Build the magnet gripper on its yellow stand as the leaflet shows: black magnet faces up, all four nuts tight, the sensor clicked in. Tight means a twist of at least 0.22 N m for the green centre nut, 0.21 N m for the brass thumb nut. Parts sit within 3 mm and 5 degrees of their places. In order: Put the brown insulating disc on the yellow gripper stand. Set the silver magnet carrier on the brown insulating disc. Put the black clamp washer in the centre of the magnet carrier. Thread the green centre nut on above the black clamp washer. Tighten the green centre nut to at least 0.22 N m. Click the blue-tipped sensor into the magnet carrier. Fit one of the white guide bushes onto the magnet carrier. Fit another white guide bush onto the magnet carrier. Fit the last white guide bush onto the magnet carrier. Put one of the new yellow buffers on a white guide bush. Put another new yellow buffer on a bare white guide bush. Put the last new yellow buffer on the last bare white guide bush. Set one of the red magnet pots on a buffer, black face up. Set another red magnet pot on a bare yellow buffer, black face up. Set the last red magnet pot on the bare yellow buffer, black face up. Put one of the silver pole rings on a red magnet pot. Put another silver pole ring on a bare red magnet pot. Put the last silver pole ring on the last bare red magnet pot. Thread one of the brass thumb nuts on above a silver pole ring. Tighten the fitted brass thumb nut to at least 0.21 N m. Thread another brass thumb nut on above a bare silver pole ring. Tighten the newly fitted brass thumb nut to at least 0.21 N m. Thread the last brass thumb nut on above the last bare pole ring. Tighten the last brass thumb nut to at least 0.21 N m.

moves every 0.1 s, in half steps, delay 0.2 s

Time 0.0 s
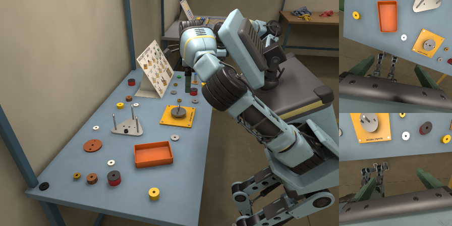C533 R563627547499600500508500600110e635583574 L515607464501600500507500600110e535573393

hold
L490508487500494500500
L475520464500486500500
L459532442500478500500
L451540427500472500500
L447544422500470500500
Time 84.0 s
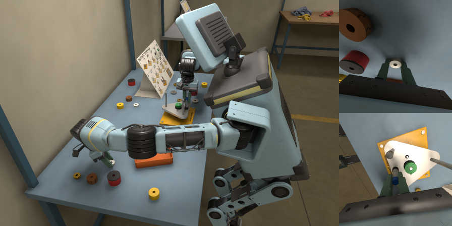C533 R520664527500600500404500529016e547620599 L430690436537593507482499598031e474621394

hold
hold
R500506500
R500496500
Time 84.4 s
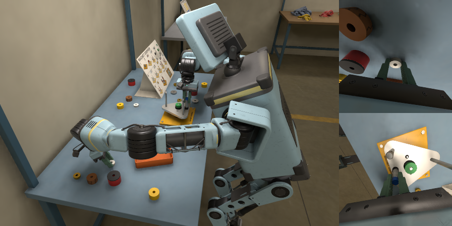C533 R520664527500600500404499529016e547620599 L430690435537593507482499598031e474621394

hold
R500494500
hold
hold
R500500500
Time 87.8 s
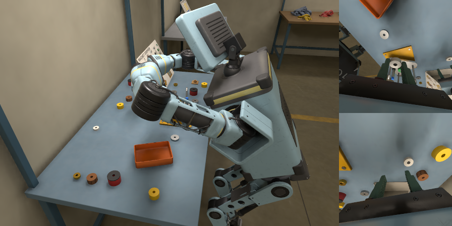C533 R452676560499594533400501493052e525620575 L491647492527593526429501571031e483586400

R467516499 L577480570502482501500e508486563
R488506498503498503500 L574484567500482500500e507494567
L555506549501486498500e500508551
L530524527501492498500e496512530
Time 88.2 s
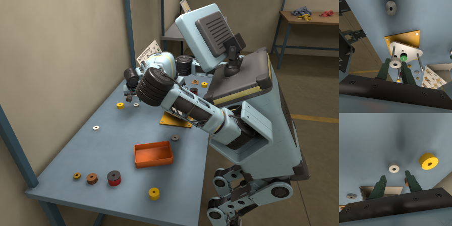C533 R442680560497593537401501489052e518625562 L510642509522593530419500559031e485581417

L511520509
hold
hold
L500500500
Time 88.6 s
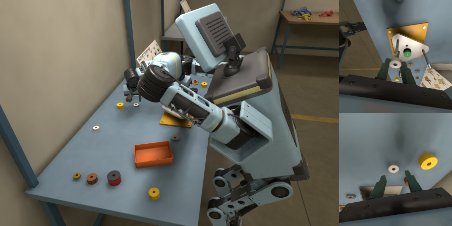C533 R442681560496592538401500489052e518624562 L514645512522592531417501556031e485582421

hold
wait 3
R503516503 L500510500
R506534502 L498518499
R504540501 L498520499
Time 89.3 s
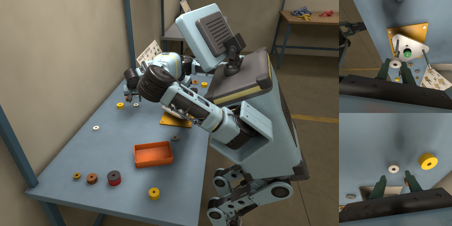C533 R442682560496592538401500489052e518625563 L514646512522592531417501556031e485583421

R500532500 L500516500
R500518500 L500510500
R500506500
hold
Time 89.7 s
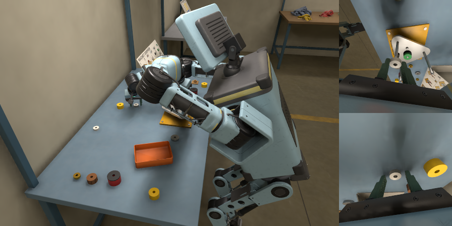C533 R443689561496592538401500489052e518628563 L514649512522592531417501556031e484584422

R500500500500500500468
hold
hold
hold
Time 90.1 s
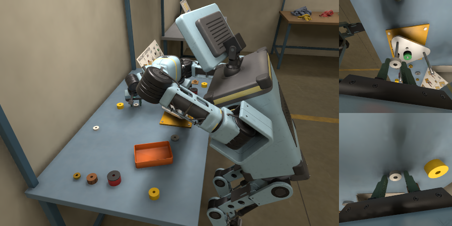C533 R443689561496592538401500489032e518629563 L514649512522592531417501556031e484584422

hold
hold
L500534500
L500568500
L500582500
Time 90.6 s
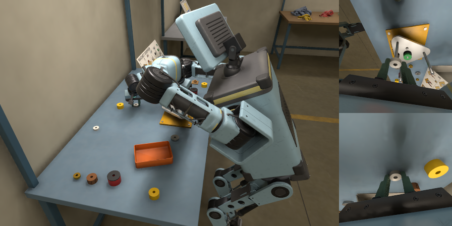C533 R443689561496592538401500489031e518629563 L514652512522593531417501556031e483585422

L500578500
L501568498e493522518
L501554498e496516515
L500536500e497512510
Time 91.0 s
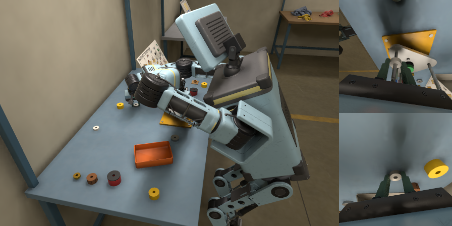C533 R443689561496592538401500489031e518629563 L514667512522593531417501556031e481590425

L500522500e498508506
Le500500503
hold
hold
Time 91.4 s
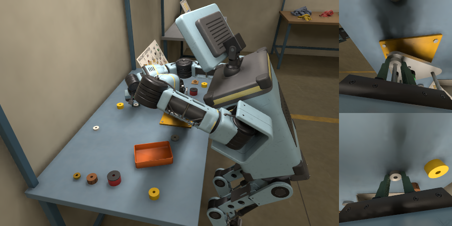C533 R443689561496592538401500489031e518629563 L514674512522592531417501556031e481593427

L500502500
L500502500500500500512
hold
L500500500
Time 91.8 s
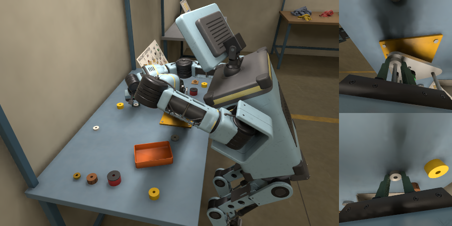C533 R443689561496592538401500489031e518629563 L514674512522592531417501556032e481593428

hold
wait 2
L500470500
R500496500 L500438500
R503474497500508500500 L500414500
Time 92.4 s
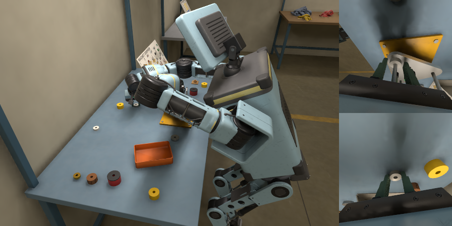C533 R443689561496592538401500489031e518629563 L514672512522593531417501556043e481592427

R508450493500516500500 L500402500
R520438478500526500500 L495400493500498500500e515462471
R536442462500534500500 L485412483500496500509e514466463
R548446446500538500500 L461448459500492500500e502486440
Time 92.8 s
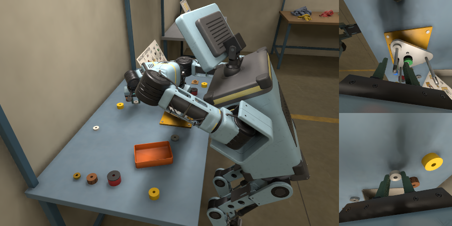C533 R445680559500593538400500501031e518625562 L514652512521592532417500555043e483585421

R553454440500538500500 L437488434500490500500e491508418
R555456434498538499500e503458497 L426508423498488499500e490518410
R558460434500538497500e502442491 L426512423498488499500e493524413
R561460433500538497500e504434485 L429512423500488500500e499526412
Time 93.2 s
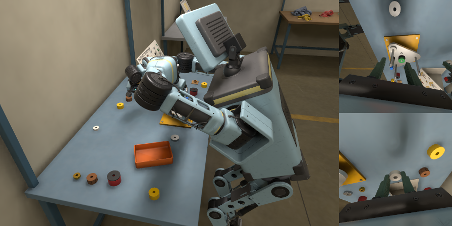C533 R456669546510593536404499528031e518618563 L502646499519592533413501549052e483585405

R562464432498538499500e507432482 L429512423500490500500e503526416
R561466431498538499500e508432478 L429512423500490500500
R559466432498538499500e508446481 L428514424499488502500
R559468432498538499500e508450478 L428516424499488502500
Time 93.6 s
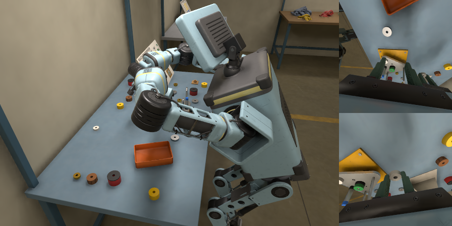C533 R467662533519593533414499550031e519607561 L488648484517592535409501543052e483589391

R561468431498538499500e508458481 L428516424499488502500
R560470428500538500500e507466482 L428516424500488500500
R559472427500540500500 L428520424500488500500
R559474427498540499500 L428522424499488502500
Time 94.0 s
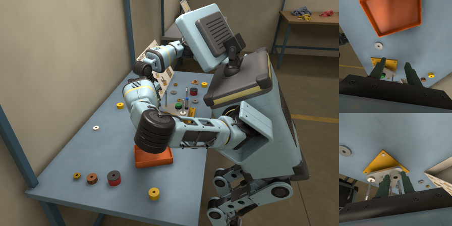C533 R482654517528593525433499575031e522594556 L471652465513592536406500533052e487597372

R559476427498538499500 L429522425499490502500
R562476426498538499500 L429520425500490500500
R561478424498538499500 L429522423500488500500e514518473
R560480425498538499500 L429524423499488502500
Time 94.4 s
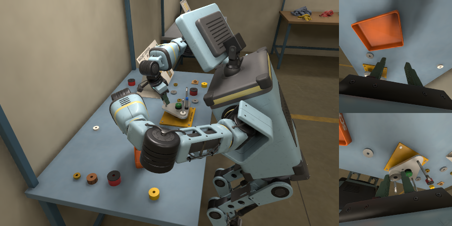C533 R495648501534593516457500591031e523590553 L456656449510592537403500525052e491604363

R560480425500538500500 L429524425499488502500
R560484425500538500500e503488484 L429526425500488500500
R559484427498536499500e497498488 L429528425500488500500
R548488441498530499500e492508488 L429530425499488502500
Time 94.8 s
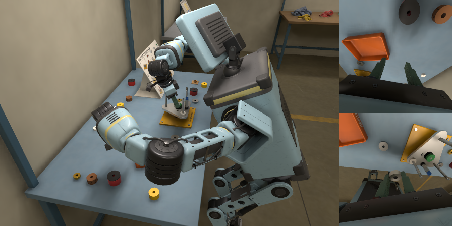C533 R508644485537593506485499599031e524585549 L440662432507592538401500517052e493609358

R533492455498522499500e492512494 L431530427499490502500
R517498475498512499500e494512498 L431530427499490502500
R506500492e497506500 L429530428500488500500
Re499502502 L429532428500488500500
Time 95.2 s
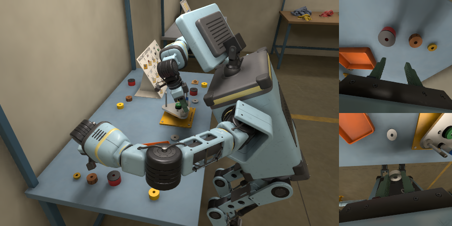C533 R516642475538592500501500600031e523587547 L427668417504592538400500510052e492611358

L434534429499488502500
L445528441499490502500
L460520458499494502500
L478510480
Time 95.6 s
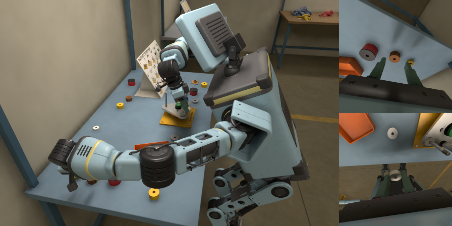C533 R516642475538592499501500600031e522587547 L412675400500592539400500500052e487617364

hold
hold
L500500500500498500500
hold
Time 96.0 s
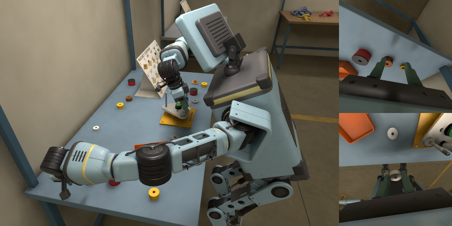C533 R516642475538592499501500600031e523587547 L409676398499592538400500499052e485618366

L500500500
B502497497
B505491490
B509484483
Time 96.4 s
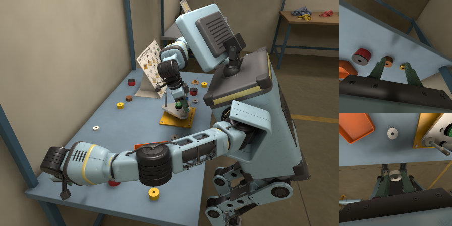C533 R516642475538592499501500600031e523587547 L409677398499592538400500499052e485618366

B512478477
B514473472
B516469468
B518467466
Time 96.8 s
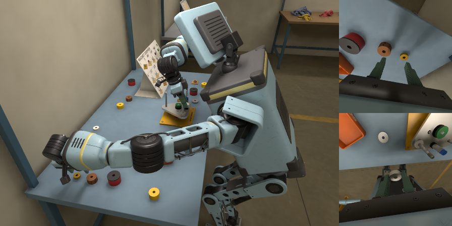C533 R515642488538592497507500600031e525587557 L404677416502592538400500504052e480618378

B519465463
B519465462
B518465463
B517467466
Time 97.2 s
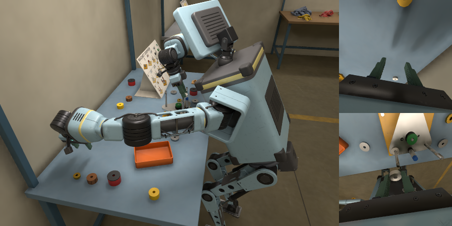C533 R516642516538592492519500598031e535587586 L396677459506592538401500516052e466618414

R501498498502500501500 B515471470
B513476474
B511481479
B508486485
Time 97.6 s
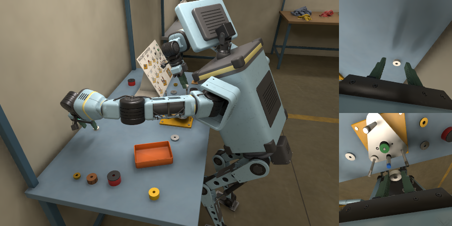C533 R519642537536593489528500596031e545587605 L395676491510593537403500526052e460618441

B504493492
hold
R499500494
hold
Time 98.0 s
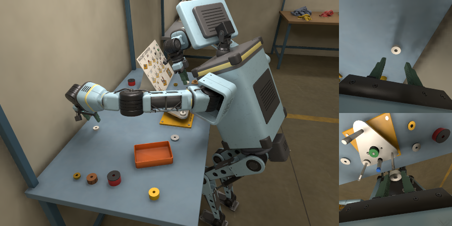C533 R520642544536593488531500595031e548587610 L395676502511593536404500528052e458618449

hold
hold
hold
hold
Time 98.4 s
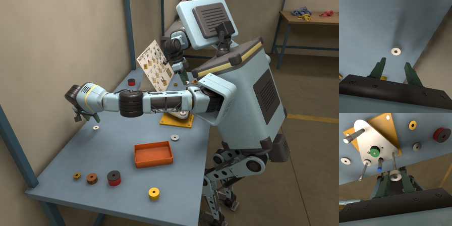C533 R520642543536593488531500595031e548587610 L395676501511592537404500528052e458618448

R501508498 L501512498
R503514500 L501522498
R503512500 L501524498
R500504500 L500520500
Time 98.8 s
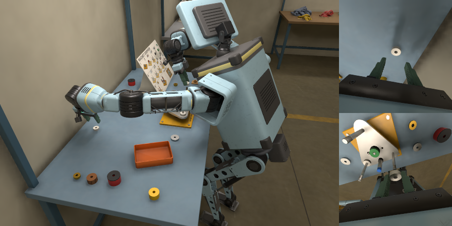C533 R520643543536593488531500595031e547587610 L395678501511592537404500528052e458618448

L500512500
hold
hold
hold
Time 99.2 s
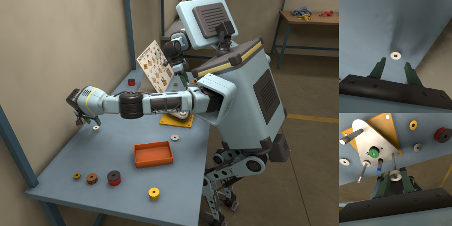C533 R520644543536593488531500595031e547588610 L395682501511592537404500528052e458620448

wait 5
R501508498 L502518501
R503516500497500500500 L504534501
R501518498 L504540501
R500516500 L500534500
L500520500
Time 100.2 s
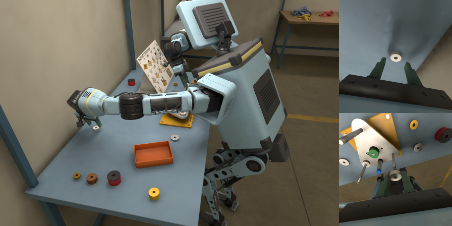C533 R521646543536593487531501595031e547590611 L395686501511592536404500528052e458622448

hold
R500500500
L500500500500500500468
hold
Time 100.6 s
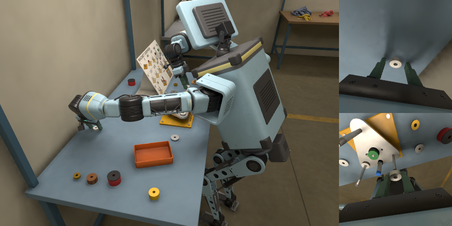C533 R521648543536593487531501595031e547590611 L395690501511592537404500528052e458624449

hold
hold
hold
hold
